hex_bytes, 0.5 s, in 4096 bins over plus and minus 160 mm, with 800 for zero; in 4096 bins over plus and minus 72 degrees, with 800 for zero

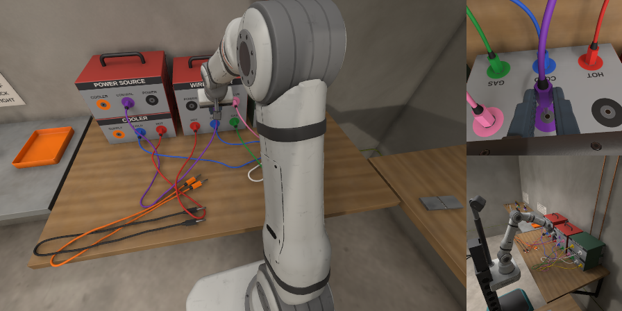R -67 462 666, -9 87 49, -98 -1 -18, 18. Base. Head -15 47. Camera 624, 0 73 69, 100 0 0

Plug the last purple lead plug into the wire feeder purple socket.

6D47FA8A47F97FE7F5FFF800800800800800
